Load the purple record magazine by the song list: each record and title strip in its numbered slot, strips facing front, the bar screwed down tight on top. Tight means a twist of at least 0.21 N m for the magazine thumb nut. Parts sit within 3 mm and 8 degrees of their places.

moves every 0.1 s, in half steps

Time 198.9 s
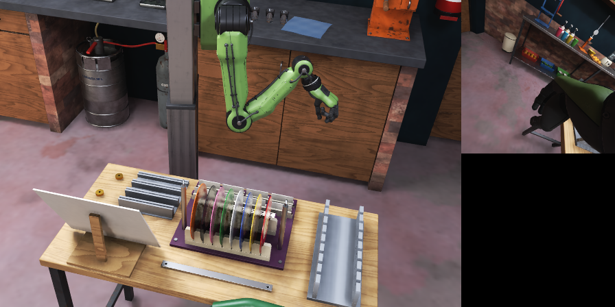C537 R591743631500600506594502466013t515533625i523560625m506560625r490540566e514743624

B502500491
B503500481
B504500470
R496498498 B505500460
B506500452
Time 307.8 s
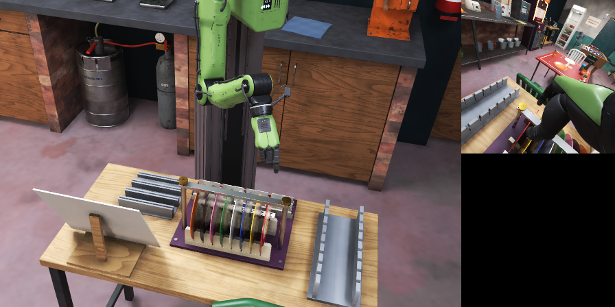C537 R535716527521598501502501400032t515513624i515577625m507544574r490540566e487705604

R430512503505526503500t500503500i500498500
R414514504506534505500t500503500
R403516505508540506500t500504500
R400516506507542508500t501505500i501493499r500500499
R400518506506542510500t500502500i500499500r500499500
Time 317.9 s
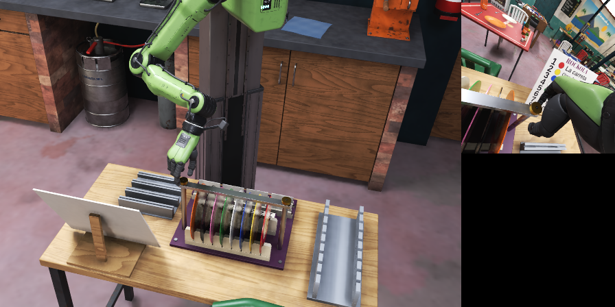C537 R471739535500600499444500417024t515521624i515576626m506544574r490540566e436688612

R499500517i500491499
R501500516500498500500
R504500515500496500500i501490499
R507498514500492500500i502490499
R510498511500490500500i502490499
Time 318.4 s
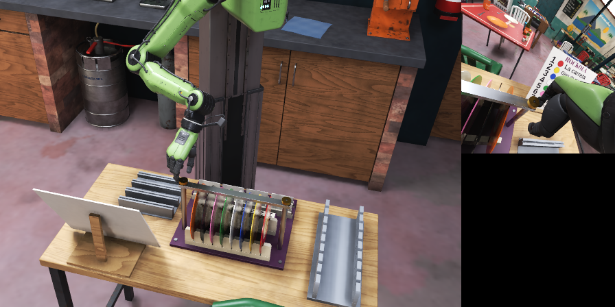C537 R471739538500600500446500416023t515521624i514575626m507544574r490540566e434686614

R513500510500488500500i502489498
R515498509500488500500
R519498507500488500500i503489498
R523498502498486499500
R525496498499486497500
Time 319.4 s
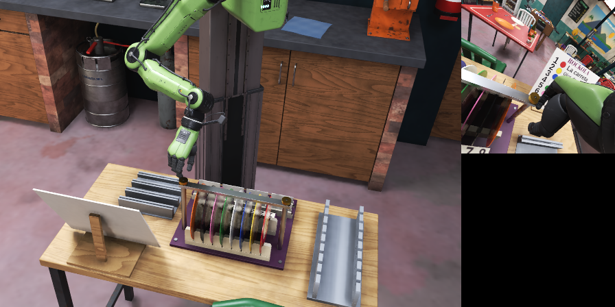C537 R471740541498600501451500413019t515521624i516566625m507544574r490540566e432685616

Ri501500500
R506500501i501501500
R506498511499498497500i501502501
R500498513497502496500i501503501
R488498501494516493500i500503501
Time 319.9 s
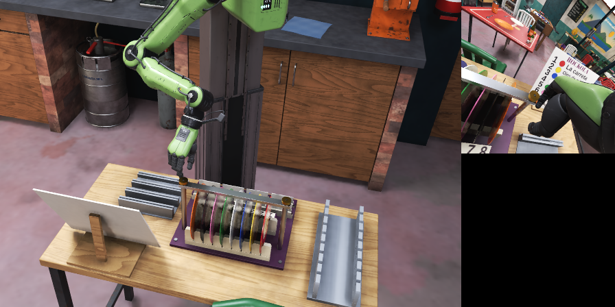C537 R471739542500600500451500413020t515521624i517569625m507544574r490540566e431683617

R483500485495522496500i499503500
R489500473505508509500i498503500
R496500465513484519500
R505500467516454527500
R510500469514428531500
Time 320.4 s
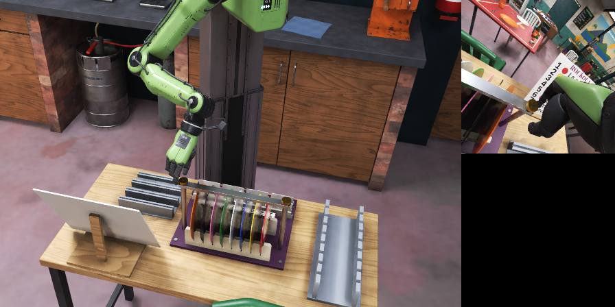C537 R469740535485599505464499407022t515521624i515573626m507544574r490540566e435686612

R516500476508408535500
R517500483504408533500
R511500492501446521500
R505500498499482506500
hold
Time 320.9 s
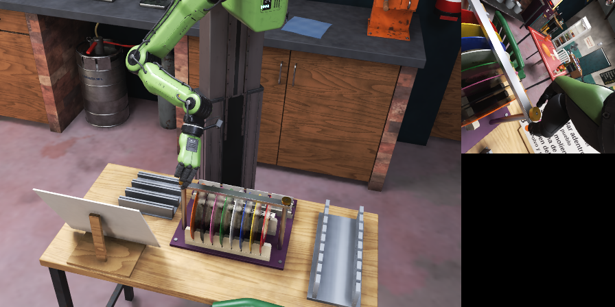C537 R471739531466594495514500401022t515521624i515573626m507544574r490540566e434685612

hold
hold
Rt500502500i500498500
Rt500505500i500494500
hold
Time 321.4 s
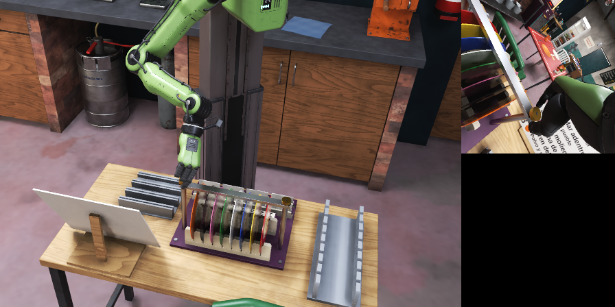C537 R471739531467594495514500401020t515523624i515571626m507544574r490540566e434685613

Rt500504500i500494500
Rt500503500i500494500
Rt500503500i501494500
Rt500501500i500499500
Rt500509498i501489497m500500499r500500499
R500500500t502522493i504477491m500500497r500500497
Rt503533487i506467484
Rt503533486i506467484m500500497r500500497
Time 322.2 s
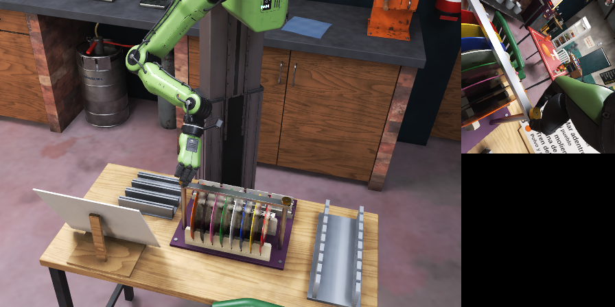C537 R471739531467594495514500401010t515528624i516563625m507544572r490540564e433685612

R502498501501508498500t503534486i505467484m500500497r500500497
R500498500501518494500m500500497
R500498500500524491500t504533486m500500497r500500497
R500498500500528491500
R500498500500528491500m500500497r500501497
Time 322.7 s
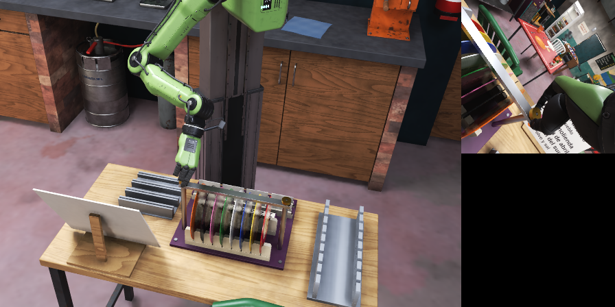C537 R471739531472596500497500400010t513528624i516562625m507544568r490540560e436687611

R500498500500526491500
R499498502499522493500t508534485m500500497r500501498
R499498502498516495500
R499498502499510497500m500501498r500501498
R500498500499508497500
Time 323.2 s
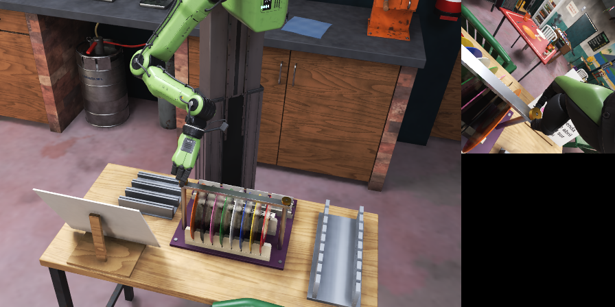C537 R471739531479598504480500402010t513528624i517562625m507544564r490542557e437688610

R500498500499510497500
R500498500499510497500
R502498501499510497500t509534485m500500499r500501500
R501498503499510497500
R499498502499510497500
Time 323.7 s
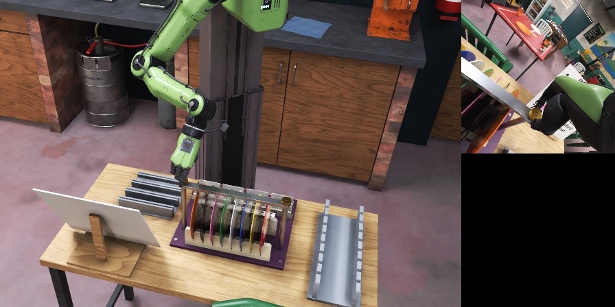C537 R471739531482598505472500404010t513528624i517562625m507545563r490543556e438688610

R502498501499508497500t510534485
R502498501499508497500
R502498501499510497500
R502498501499510497500
R502498501499510497500t511535485i505468485
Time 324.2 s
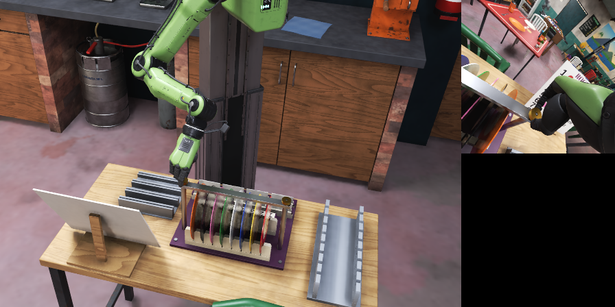C537 R471739531486599505464500407010t513528624i517562625m507545563r490543556e439689609

R502498501499510497500
R502498501497510496500
R502498501497510496500
R502498501497510496500
R502498501499510497500
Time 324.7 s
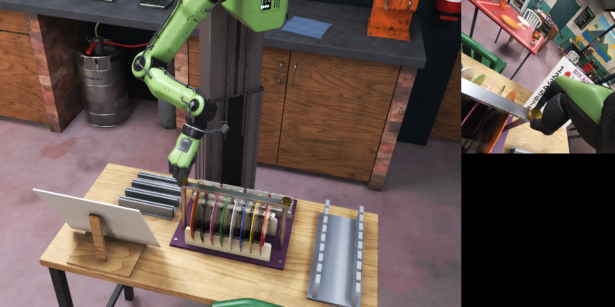C537 R471739531490599505457500410011t513528624i516562625m507545562r490543556e439689609

R502498501499510497500
R502498501497510496500
R500498500497510496500
R500498500497510496500t512535485i506469485
R502498501497510496500
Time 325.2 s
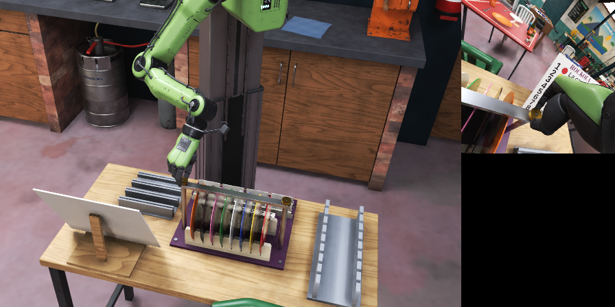C537 R471739531493600503449500414011t513528624i516562625m507545562r490543556e439689609

R499498502497510496500
R499498502497510496500
R499498502497512496500
R500498500497512496500
R500498500497510496500
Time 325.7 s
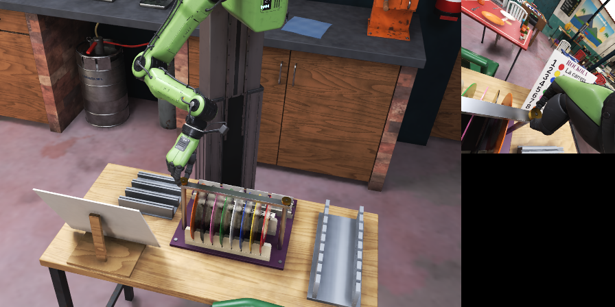C537 R470739531497600502443500418011t514528624i515562625m507545562r490543556e439689609

R499498502497510496500
R499498502497510496500
R499498502495510496500
R499498502496510494500
R499498502496510494500
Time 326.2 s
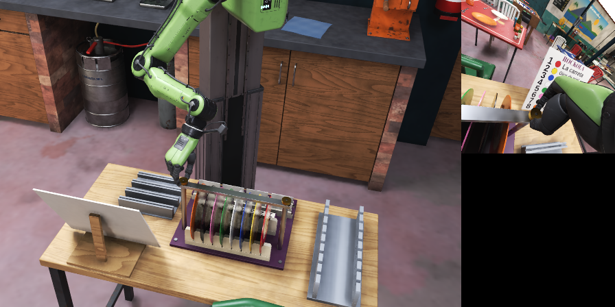C537 R470739531501600498436500423011t514528624i515562625m507545562r490543556e438689610

R500498500497508496500
Rt512535484
R502498501
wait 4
R502498501
hold
R504496502
Rt513535484i506469486
hold
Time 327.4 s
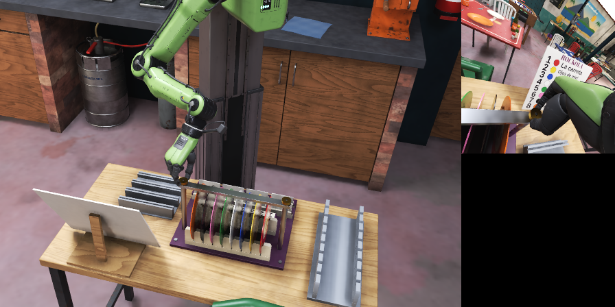C537 R470739531503600497434500425011t514528624i515563625m507545562r490543556e438689610

Rt509524492i503479492
Rt502506499i500495499
Rt499499500i500501500
Rt500498500i500502500
Rt500497499i500503499
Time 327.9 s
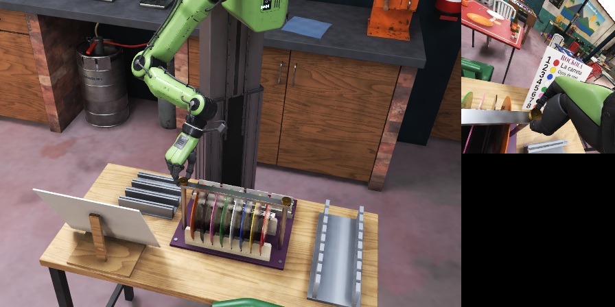C537 R471739531503600497434500425014t514526624i515566626m507545562r490543556e438689610

R499500502500502500500t501495499i500504499m500500501r500500501
Rt501491500i500510499m500499505r500498505
R500500500t501494501i500508500m500499506r500499505
Ri500505500m500500506r500499505
Rm499500506r500499505
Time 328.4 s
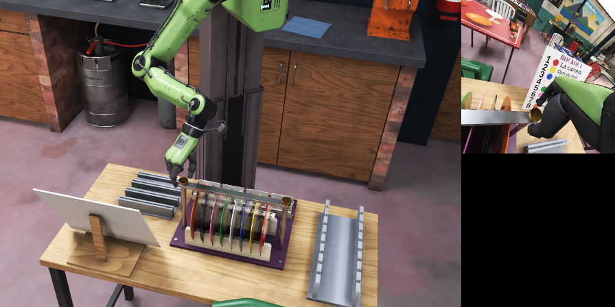C537 R471739531503600497433500426026t515518624i515575625m507544569r490542561e438689610

Rm499500505r500499505
Rm500499504
Rm500500502
R500496500t500501500i500499500
R500494500501500503500m500500501
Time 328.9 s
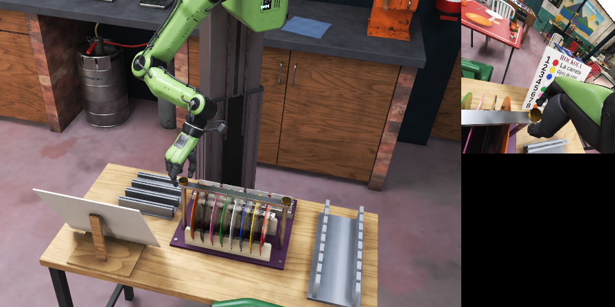C537 R471738531503600497433500426026t515519625i515575625m506544574r490541566e438689610

R500488500505500504500
R503486499505500504500
R503492499503500504500
hold
hold
hold
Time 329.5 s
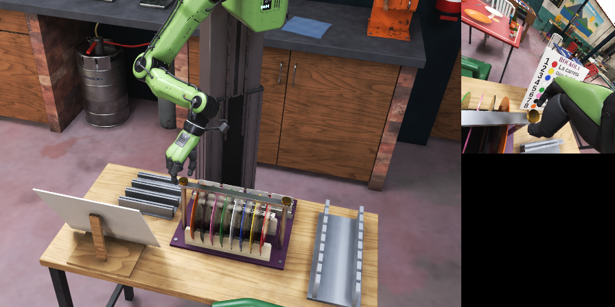C537 R471736531500600500433500426025t515519625i515574625m506543574r490541566e440689608

hold
R500500500
R498502499
hold
R500500500
hold
Rt500502500
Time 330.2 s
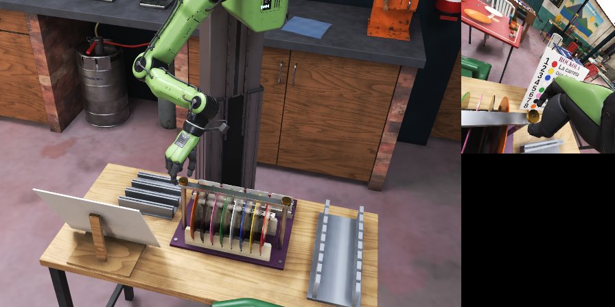C537 R470737531500600500433500426025t515519625i515574625m506543574r490541566e440689608

R503500499506480507500t500504499i500497500
R505502498513454519500t500501500i500500501
R505504498517440526500t500505499i500496500
R504506500512436526500t500499500i500499500
R505506503508438521500
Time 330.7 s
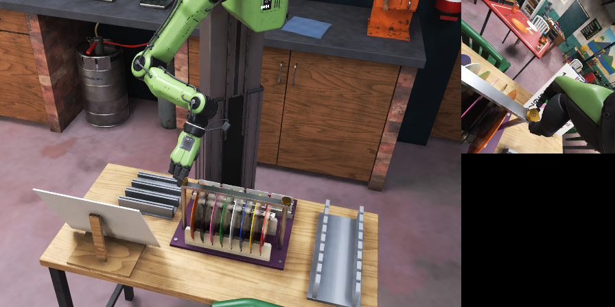C537 R471738531480598505473500404020t515523624i515572625m506543574r490541566e438688609

R505508503504442520500
R504510502501460512500
R502510501
hold
R502504501
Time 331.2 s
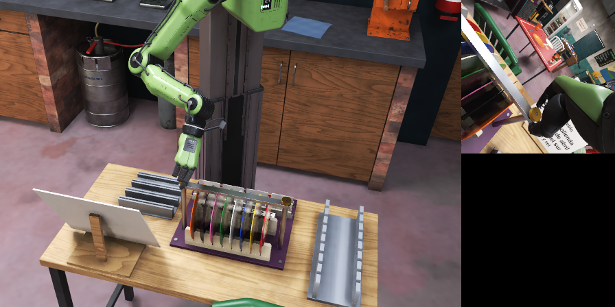C537 R471739531472596501496500400022t515521624i515572625m506543574r490541566e436687611

R502502501500500500500
hold
Rt500501500i500499500
Rt500504500i500495500
hold
Rt500504500i500495500
